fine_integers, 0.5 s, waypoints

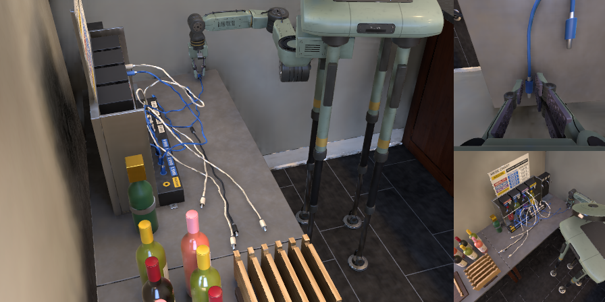R 650 -265 818, 1 -4 -100, 96 27 0, 22. Base. Camera 290 1692 1924, 10 -78 -62, -99 -10 -3
65027,-26538,81808,18756,24799,-422,2190,0,0,0

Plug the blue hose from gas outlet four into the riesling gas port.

65039,-26559,80050,18744,24791,-426,2089,22,10,2
